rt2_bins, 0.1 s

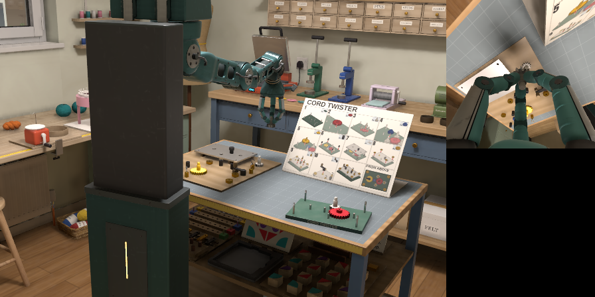R 737 -59 186, 0 -1 -100, -97 -22 0, 8, tips 0 -10 152, 12 7 151, -11 7 152. Base. Camera -1104 -643 651, 88 37 -29, 40 -92 2

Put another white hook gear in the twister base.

0 124 123 128 128 126 128 255 128 128 128 128 128 128 128 128 128 128 128 128
